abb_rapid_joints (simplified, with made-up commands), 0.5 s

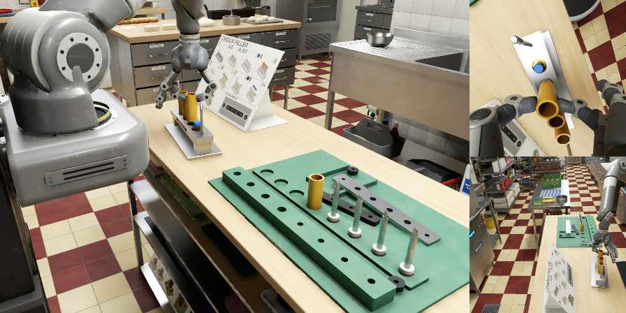R joints -20 53 41 88 -55 63 -93, 475 457 986, -1 2 -100, -86 52 2, 27, tips 0 -27 157, 30 94 176, 0 23 159, -30 95 176. Torso joints 868. Base. Camera -19 -650 1375, 46 78 -44, 86 -51 0
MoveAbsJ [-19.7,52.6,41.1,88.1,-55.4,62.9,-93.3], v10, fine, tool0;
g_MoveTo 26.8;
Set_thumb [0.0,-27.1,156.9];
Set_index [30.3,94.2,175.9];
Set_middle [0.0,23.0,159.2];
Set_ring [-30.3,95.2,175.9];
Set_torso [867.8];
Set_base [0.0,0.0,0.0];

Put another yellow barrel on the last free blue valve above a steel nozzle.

MoveAbsJ [-20.0,53.6,40.5,88.2,-55.7,61.6,-92.5], v30, fine, tool0;
g_MoveTo 12.0;
Set_thumb [0.0,-17.0,152.9];
Set_middle [0.0,4.5,150.1];
Set_ring [-30.3,94.9,176.1];
